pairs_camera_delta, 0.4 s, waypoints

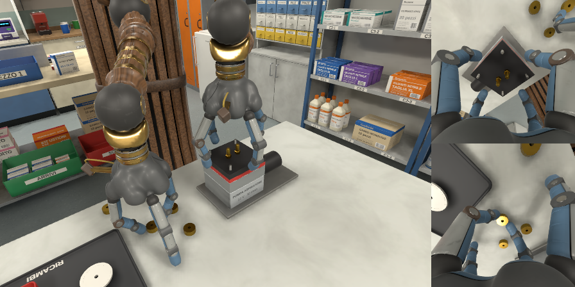R -147 179 590, 5 85 52, 81 -34 48, 25, tips 0 -23 178, 116 0 177, 0 22 179, -116 0 177. L 41 15 624, 6 85 52, -81 34 -47, 124, tips 0 73 179, 71 0 179, 0 -71 179, -71 0 179. Camera 472, -5 -85 -52

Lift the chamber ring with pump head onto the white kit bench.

R: position x=-2 y=-26 z=-15 grip=+7 thumb thumb_x=+0 thumb_y=-3 thumb_z=+0 index index_x=+20 index_y=+0 index_z=-12 middle middle_x=+0 middle_y=+5 middle_z=+0 ring ring_x=-17 ring_y=+0 ring_z=-9 | L: position x=+2 y=+37 z=+23 rotation rx=-0.1 ry=+0.7 rz=+0.4 grip=+2 thumb thumb_x=+0 thumb_y=+0 thumb_z=+0 index index_x=+2 index_y=+0 index_z=+0 middle middle_x=+0 middle_y=-2 middle_z=+0 ring ring_x=-2 ring_y=+0 ring_z=+0
